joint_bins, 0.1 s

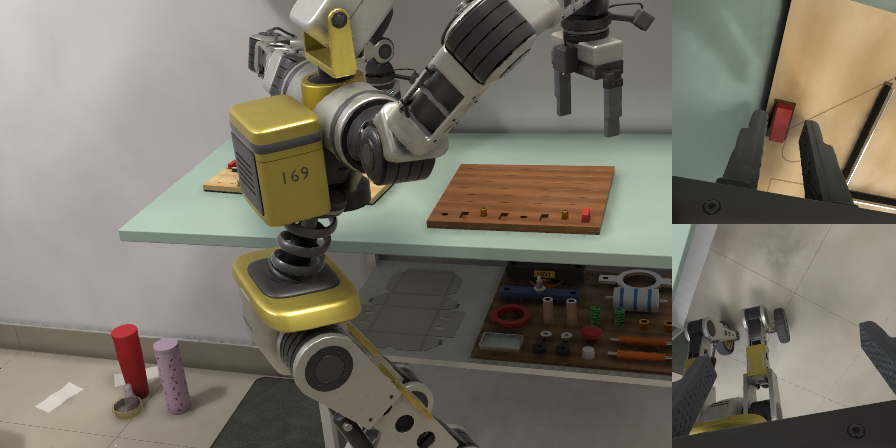R joints -7 131 30 113 -45 90 -143, 330 -279 327, 0 0 -100, 0 -100 0, 110. L joints 61 87 -73 77 91 -78 -57, 357 588 45, 0 0 -100, -72 -69 0, 26. Torso joints 351. Base. Camera -445 -1434 811, 28 87 -41, 93 -35 -12

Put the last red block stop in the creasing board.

128 128 128 128 128 128 128 255 129 128 131 140 126 124 152 60 128 128 128 128
